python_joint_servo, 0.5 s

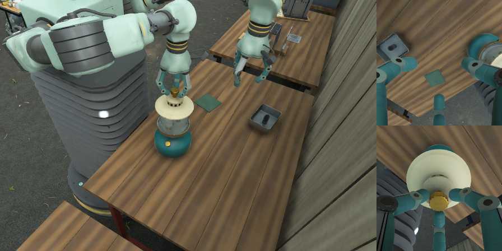R joints 117 17 -100 108 -96 97 -50, 414 -23 284, 0 -1 -100, 28 -96 1, 34, tips 0 -25 146, 22 12 147, -21 12 147. L joints 113 13 -102 58 -109 119 -99, 601 100 338, 0 0 -100, -21 -98 0, 72, tips 0 44 147, 38 -22 146, -38 -22 146. Torso joints 336. Base. Camera 707 -574 790, -26 63 -73, 88 46 7
right.servo_j([2.034, 0.298, -1.752, 1.882, -1.679, 1.697, -0.865])
right.gripper.move(0.034)
right.move_thumb(0.000, -0.025, 0.146)
right.move_index(0.022, 0.012, 0.147)
right.move_middle(-0.021, 0.012, 0.147)
left.servo_j([1.967, 0.226, -1.773, 1.006, -1.895, 2.075, -1.724])
left.gripper.move(0.072)
left.move_thumb(0.000, 0.044, 0.147)
left.move_index(0.038, -0.022, 0.146)
left.move_middle(-0.038, -0.022, 0.146)
torso.move(0.336)
base.move(0.000, 0.000, 0.000)

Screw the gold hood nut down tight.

right.servo_j([2.057, 0.296, -1.782, 1.879, -1.644, 1.660, -2.154])
left.gripper.move(0.073)
left.move_thumb(0.000, 0.045, 0.147)
left.move_index(0.038, -0.023, 0.146)
left.move_middle(-0.039, -0.023, 0.146)
